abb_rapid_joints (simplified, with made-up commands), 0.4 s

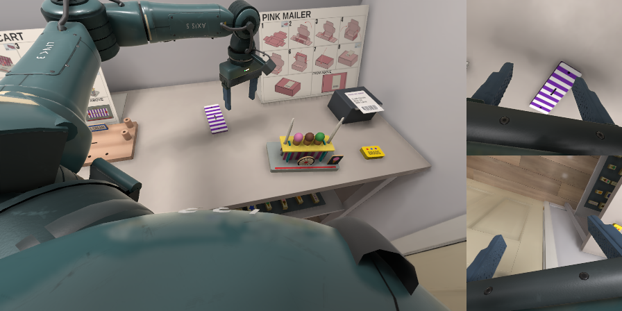R joints 151 70 -117 113 -60 111 -119, 331 -336 1143, 0 0 -100, 30 95 0, 110. L joints 96 46 -99 86 -85 85 -76, 522 267 920, 0 0 -100, -91 42 0, 80. Torso joints 357. Base. Head 31 53. Camera 93 38 1277, 52 31 -80, 51 -86 0
T_ROB_R: MoveAbsJ [150.8,70.0,-117.0,112.7,-59.6,110.7,-119.2], v10, fine, tool0;
T_ROB_R: g_MoveTo 110.0;
T_ROB_L: MoveAbsJ [95.9,46.4,-99.5,85.7,-85.3,85.1,-75.8], v10, fine, tool0;
T_ROB_L: g_MoveTo 79.9;
Set_torso [356.7];
Set_base [0.0,0.0,0.0];
Set_head [30.6,52.7];

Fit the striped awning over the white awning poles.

T_ROB_R: MoveAbsJ [150.9,69.8,-117.0,112.5,-59.5,110.7,-119.2], v10, fine, tool0;
T_ROB_L: MoveAbsJ [93.2,53.8,-102.8,82.3,-86.7,79.9,-102.5], v300, fine, tool0;
Set_torso [355.9];
Set_head [30.6,52.6];
